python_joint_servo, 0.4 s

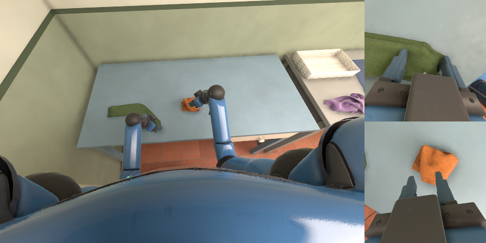R joints -4 6 112 17 -92 -29, 545 -117 913, 41 32 -85, 61 -79 0, 40. L joints -4 -6 111 16 -85 -48, 467 125 820, 31 -30 -90, -79 -60 -7, 70. Torso joints 676. Base. Camera 93 -6 1581, 44 -4 -90, -9 -100 0
right.servo_j([-0.074, 0.112, 1.962, 0.291, -1.600, -0.502])
right.gripper.move(0.040)
left.servo_j([-0.073, -0.100, 1.930, 0.285, -1.475, -0.839])
left.gripper.move(0.070)
torso.move(0.676)
base.move(0.000, 0.000, 0.000)

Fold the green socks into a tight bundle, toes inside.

right.servo_j([-0.075, 0.114, 1.957, 0.291, -1.600, -0.501])
left.servo_j([-0.081, -0.104, 1.926, 0.244, -1.428, -0.858])
left.gripper.move(0.049)
